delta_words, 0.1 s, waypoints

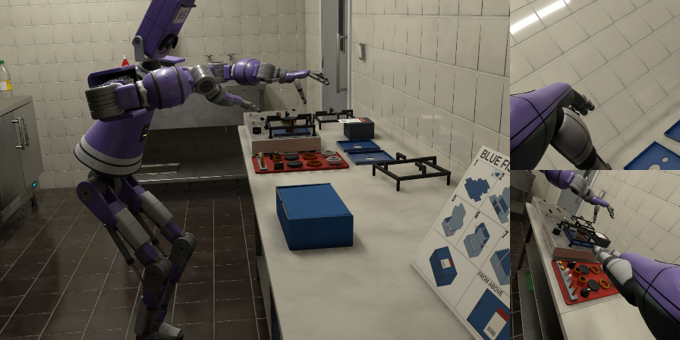R -92 357 1758, 7 98 21, 64 -21 74, 29, tips 55 104 74, 27 143 97, 5 153 102, -18 144 97. L 235 333 2253, 63 77 -12, -75 64 14, 96, tips 15 12 123, 21 -106 124, 4 -107 125, -13 -107 122. Base. Camera 1420, -1 28 96, 100 4 0

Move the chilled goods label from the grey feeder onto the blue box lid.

R right 1 near 1 open 1t500500500i500499501 L near 1 tipaway 0t499500500i500500500m500500500r500500500 B498541489
